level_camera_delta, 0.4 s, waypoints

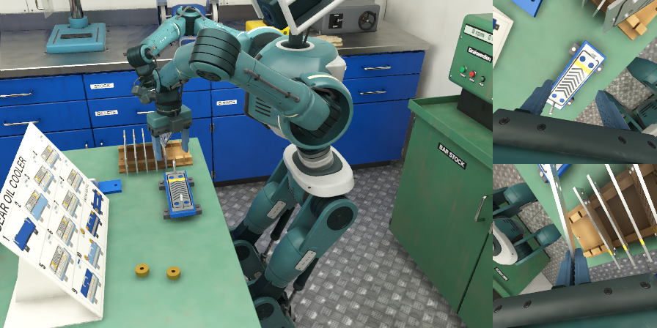R -233 614 1279, 36 93 -4, -93 36 11, 3. L -195 613 1062, -1 100 0, 79 1 61, 72. Base. Camera 750, 1 52 85, 100 -2 0

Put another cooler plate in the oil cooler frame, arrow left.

R506489469488539462497 L487449523500460500500 B500500500
